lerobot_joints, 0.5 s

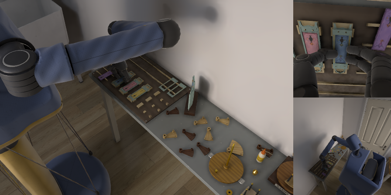R joints 87 11 -116 109 -66 -12 90, 578 70 820, 1 0 -100, -10 99 -1, 19, tips 0 -22 156, 15 20 157, -15 19 157. Torso joints 794. Base. Camera 58 -1063 2033, 34 56 -75, 82 -57 -5
{"j1.pos": 87.0, "j2.pos": 11.2, "j3.pos": -115.5, "j4.pos": 108.7, "j5.pos": -66.5, "j6.pos": -11.6, "j7.pos": 90.1, "grip.pos": 12, "thumb_x.pos": 0.0, "thumb_y.pos": -22.0, "thumb_z.pos": 155.9, "index_x.pos": 15.2, "index_y.pos": 19.6, "index_z.pos": 157.1, "middle_x.pos": -15.2, "middle_y.pos": 19.0, "middle_z.pos": 157.3, "t1.pos": 794.3, "forward.pos": 0.0, "left.pos": 0.0, "turn_left.pos": 0.0}

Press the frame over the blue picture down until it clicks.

{"j1.pos": 87.7, "j2.pos": 11.4, "j3.pos": -114.9, "j4.pos": 109.7, "j5.pos": -67.4, "j6.pos": -11.2, "j7.pos": 91.0, "grip.pos": 42, "thumb_x.pos": 0.0, "thumb_y.pos": -42.6, "thumb_z.pos": 161.3, "index_x.pos": 15.2, "index_y.pos": 40.2, "index_z.pos": 161.3, "middle_x.pos": -15.2, "middle_y.pos": 39.3, "middle_z.pos": 160.6, "t1.pos": 793.6, "forward.pos": 0.0, "left.pos": 0.1, "turn_left.pos": 0.0}
